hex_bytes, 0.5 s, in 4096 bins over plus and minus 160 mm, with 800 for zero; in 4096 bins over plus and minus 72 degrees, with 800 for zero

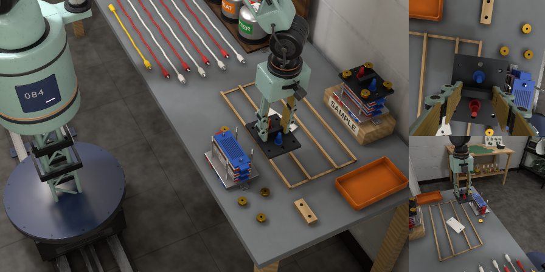R 191 1270 1135, -3 100 1, -90 -2 -44, 59. Base. Camera 1428, -1 75 66, 100 1 0

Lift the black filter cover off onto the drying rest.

88168ABB4800800800B6C800800800
